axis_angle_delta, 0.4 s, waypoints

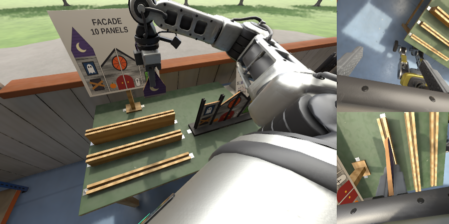R 436 -221 312, 1 0 -100, -95 32 0, 5. L 401 331 559, 0 0 -100, 0 -100 0, 110. Base. Head -37 47. Camera 104 -48 545, 55 -41 -73, -60 -80 0

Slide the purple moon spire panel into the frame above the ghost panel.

right position: -8.8 -12.8 1.0; rotation: -0.20 0.98 0.05 0.4; gripper: 0.0
left position: 0.0 0.0 0.0
base: 0.0 0.0 0.0
